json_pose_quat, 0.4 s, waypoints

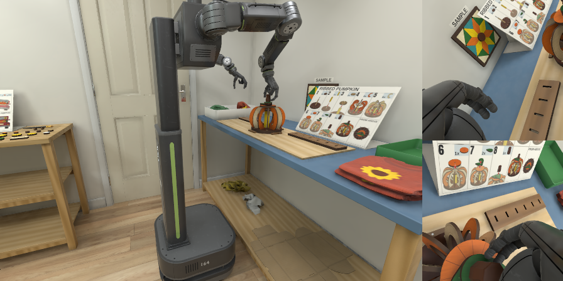R 484 -5 1007, -17 33 -93, 41 -83 -37, 35, tips 12 15 104, 21 63 105, 5 63 105, -8 34 51, -18 33 46. L 483 349 1060, 0 0 -100, -83 56 0, 58, tips 13 -4 105, 20 -74 105, 5 -75 105, -9 -34 55, -18 -33 50. Base. Camera -242 -980 1088, 34 90 -28, 94 -35 -1
{"right": {"position": [0.484, -0.005, 1.007], "rotation": [0.185, -0.956, -0.222, 0.044], "gripper": 0.035, "thumb": [0.012, 0.015, 0.104], "index": [0.021, 0.063, 0.105], "middle": [0.005, 0.063, 0.105], "ring": [-0.008, 0.034, 0.051], "little": [-0.018, 0.033, 0.046]}, "left": {"position": [0.483, 0.349, 1.060], "rotation": [0.001, 0.472, -0.882, 0.001], "gripper": 0.058, "thumb": [0.013, -0.004, 0.105], "index": [0.020, -0.074, 0.105], "middle": [0.005, -0.075, 0.105], "ring": [-0.009, -0.034, 0.055], "little": [-0.018, -0.033, 0.050]}, "base": [0.000, 0.000, 0.000]}

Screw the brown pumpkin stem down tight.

{"right": {"position": [0.485, -0.003, 1.008], "rotation": [0.148, -0.772, -0.606, 0.120], "gripper": 0.036, "index": [0.020, 0.064, 0.105], "ring": [-0.008, 0.034, 0.053], "little": [-0.017, 0.033, 0.049]}, "left": {"position": [0.483, 0.348, 1.061], "thumb": [0.013, -0.003, 0.105], "little": [-0.018, -0.032, 0.049]}}
